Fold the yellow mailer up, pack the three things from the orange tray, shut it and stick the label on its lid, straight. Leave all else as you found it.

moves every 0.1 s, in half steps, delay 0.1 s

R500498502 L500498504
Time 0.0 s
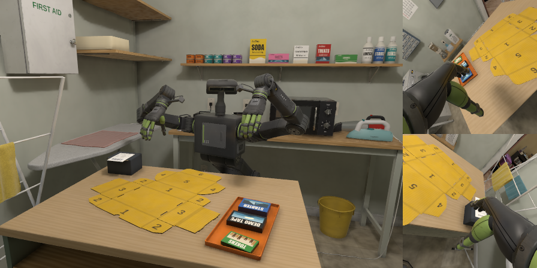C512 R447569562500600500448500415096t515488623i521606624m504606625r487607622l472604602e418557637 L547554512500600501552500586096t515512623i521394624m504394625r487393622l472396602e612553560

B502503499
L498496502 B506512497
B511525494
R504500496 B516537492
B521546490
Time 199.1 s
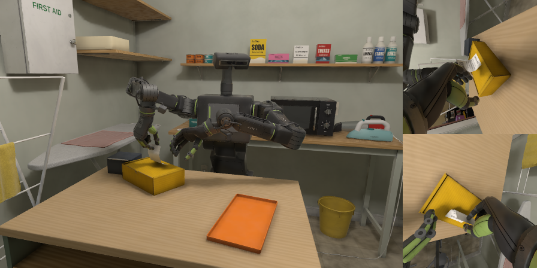C512 R451569517535577553432560458003t515534624i516559625m506544574r490540566l479539560e423514574 L480575501449574456570507429047t515484624i521422626m504422625r487422622l472420609e591558514

R500500502 Lt500495500i500506500m500505500r500505500l500504500
R498510498
R496518496 Lt500495500i500506500m500505500r500505500l500504500
R494520495i499501500 Lt500498500i500502500m499500500r500503500l500504500
R493518493i499502500 Lt500489498i500506499m500502500
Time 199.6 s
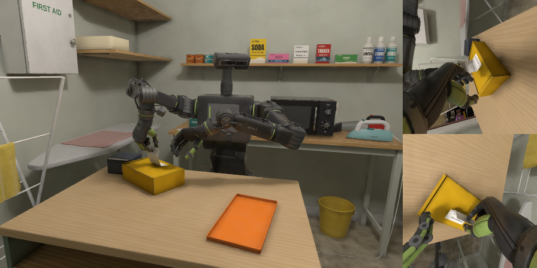C512 R450572516535577553432560458003t515534624i516559625m506544574r490540566l479539560e423516573 L480575501449574456570507429036t515479624i521429626m504427625r487427622l473425609e591558514

R491518491 Lt500498500i500502500m500501500
R491516491 L495498508502500500500t500491498i500505498m500504499
R489514491 L476504524506500497500t500504501i500497500m500501500
R491516491i500500501 L459508538507500493500
R491518493 L453508542509498491500
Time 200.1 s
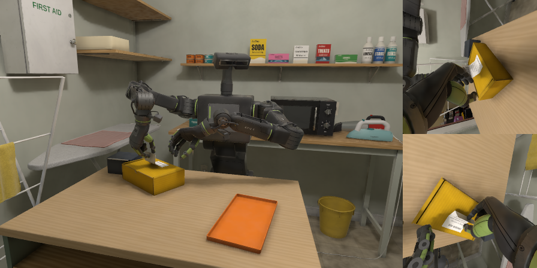C512 R447578513535577553432560458004t515534625i515561625m506544574r490540566l479539560e424519571 L475576505450577459570508429031t515475624i521430625m504429625r487428622l473427609e586557514

R492516495 L453508542509498491500
L455508542509500493500
Ri499500500 L455508542509500493500
L457508542509498493500e446488505
L459510538508498495500
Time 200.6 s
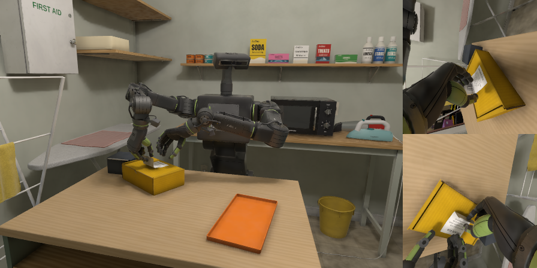C512 R446580512535577553432560458003t515534624i515560626m506544574r490540566l479539560e424520571 L461580517458584466572509431033t515477624i521429625m504429625r487428622l473427609e571555515

L466514529506500495500
L474518522504500498500
L485522511
L492522505502500500500
Ri500501499 L496522500
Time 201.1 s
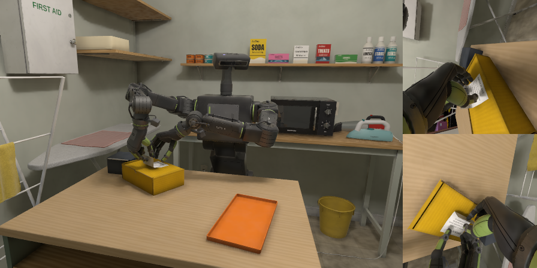C512 R445580512535577553432560458003t515534624i515560626m506544574r490540566l479539560e424521571 L455585521460586469572509431033t515477624i521429625m504429625r487428622l473427609e564557517

L496518502
L498508502
hold
hold
hold
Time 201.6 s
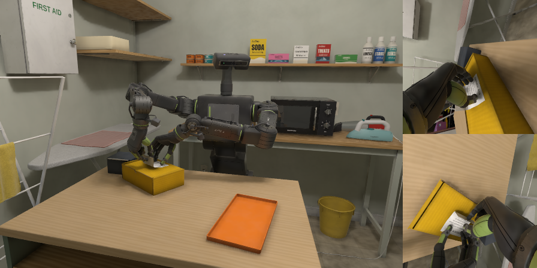C512 R446580512535577553432560458003t515534624i516560625m506544574r490540566l479539560e424521571 L455587521460586469572509431034t514478624i521429625m504429625r487428622l473427609e564558517

Lt502499500
R502498500
L502502500
Ri500499501
R504498500 Lt503499500
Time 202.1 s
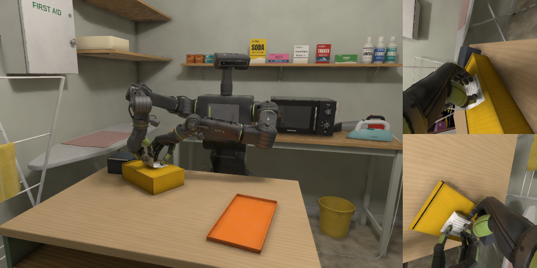C512 R445580512535577553432560458004t515534624i516561625m506544574r490540566l479539560e424521571 L455588521460586469572509431033t514477624i521429625m504429625r487428622l473427609e563558517

hold
hold
Ri500499500
L502508500
Ri500499499 L502512500
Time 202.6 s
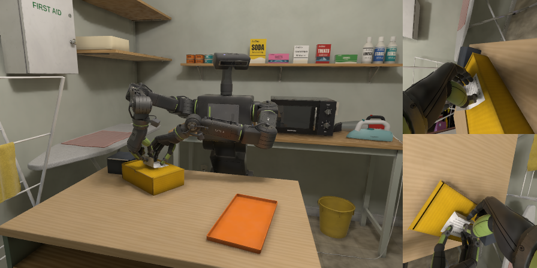C512 R446580512535577553432560458003t515534624i515560626m506544574r490540566l479539560e424521570 L455588521459586469572509431033t514477624i521429625m504429625r487428622l473427609e563558517

L502512500t504500500
L502514500
R500498500
L502516500t505500501
Lt506500501
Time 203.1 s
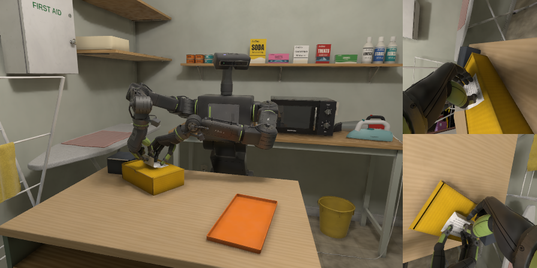C512 R446580512535577553432560458003t515534624i516559625m506544574r490540566l479539560e424521570 L455588521459586468572509431033t513477624i521429625m504429625r487428622l473427609e564559517

hold
Ri499501500
L500516500t507501501i501500500
R500500500 Lt508501501
R494504497
